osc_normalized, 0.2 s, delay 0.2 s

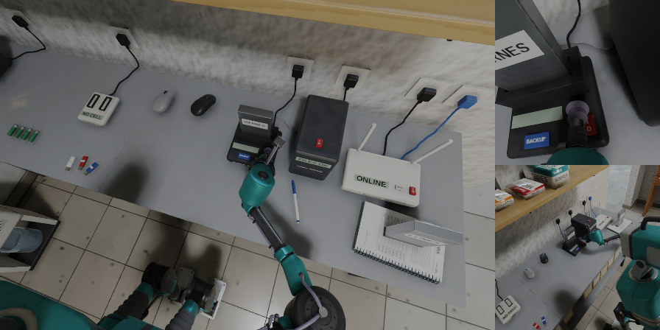R 596 -246 80, 80 6 -60, 1 -100 -9, 40. Camera 300 -317 725, 34 17 -93, 29 -95 -7

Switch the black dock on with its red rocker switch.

[0.015, -0.003, -0.077, -0.058, 0.056, 0.024, -1.00]
